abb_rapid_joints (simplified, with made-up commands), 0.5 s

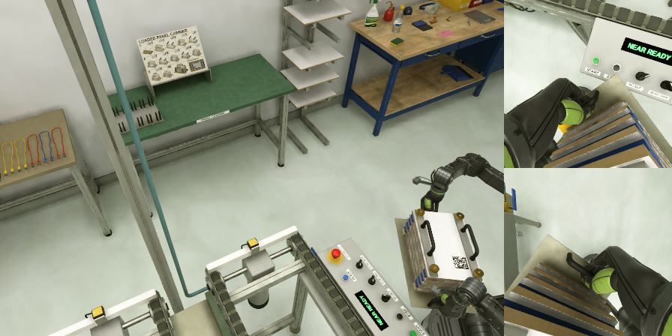R joints 94 44 -72 90 99 -104 137, 505 -174 1080, -1 71 -70, 2 -70 -71, 0, tips 17 45 122, 22 53 126, 7 46 123, -13 49 122, -28 60 110. L joints 95 43 -74 83 98 -104 133, 529 191 1080, 0 -71 -70, 0 -70 71, 0, tips 16 -47 123, 21 -54 125, 6 -49 123, -13 -51 123, -28 -63 110. Torso joints 407. Base. Camera 1135 866 2442, 9 -68 -73, -99 -12 -1
T_ROB_R: MoveAbsJ [94.1,44.4,-71.8,90.2,98.5,-104.1,137.4], v10, fine, tool0;
T_ROB_R: g_MoveTo 0.0;
T_ROB_R: Set_thumb [17.1,45.2,122.3];
T_ROB_R: Set_index [22.2,52.7,125.8];
T_ROB_R: Set_middle [7.0,46.0,122.5];
T_ROB_R: Set_ring [-12.8,48.8,122.1];
T_ROB_R: Set_little [-27.8,59.8,110.0];
T_ROB_L: MoveAbsJ [95.3,42.6,-73.5,82.8,97.8,-104.3,133.1], v10, fine, tool0;
T_ROB_L: g_MoveTo 0.0;
T_ROB_L: Set_thumb [15.5,-47.0,122.6];
T_ROB_L: Set_index [21.4,-54.2,125.5];
T_ROB_L: Set_middle [5.5,-48.5,123.2];
T_ROB_L: Set_ring [-13.5,-51.5,123.1];
T_ROB_L: Set_little [-28.2,-63.0,110.0];
Set_torso [406.6];
Set_base [0.0,0.0,0.0];

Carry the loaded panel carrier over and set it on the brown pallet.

T_ROB_R: MoveAbsJ [95.0,44.2,-71.6,89.2,99.1,-105.5,137.3], v50, fine, tool0;
T_ROB_R: g_MoveTo 0.2;
T_ROB_R: Set_thumb [21.3,80.5,99.5];
T_ROB_R: Set_index [18.1,26.4,111.7];
T_ROB_R: Set_middle [4.9,38.9,118.6];
T_ROB_R: Set_ring [-11.1,40.8,119.0];
T_ROB_R: Set_little [-27.2,52.6,108.6];
T_ROB_L: MoveAbsJ [96.3,42.2,-73.5,81.6,98.1,-105.8,133.0], v60, fine, tool0;
T_ROB_L: Set_thumb [21.5,-83.6,97.7];
T_ROB_L: Set_index [19.1,-30.1,112.9];
T_ROB_L: Set_middle [5.0,-39.9,118.3];
T_ROB_L: Set_ring [-11.5,-41.6,118.7];
T_ROB_L: Set_little [-27.1,-57.7,108.6];
Set_torso [407.6];
Set_base [-17.3,9.6,1.1];
